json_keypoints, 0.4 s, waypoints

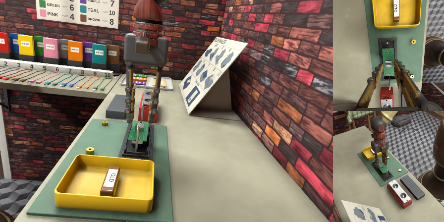R 680 142 83, 0 0 -100, -94 -35 0, 35. Camera 884 -328 286, -27 90 -35, 94 33 12
{"arm": {"points": [679.8, 141.7, 202.8, 705.9, 151.8, 82.9, 654.1, 132.3, 82.7]}}

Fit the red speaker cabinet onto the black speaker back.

{"arm": {"points": [659.4, 209.1, 238.9, 704.0, 226.3, 119.0, 614.8, 192.6, 118.8]}}
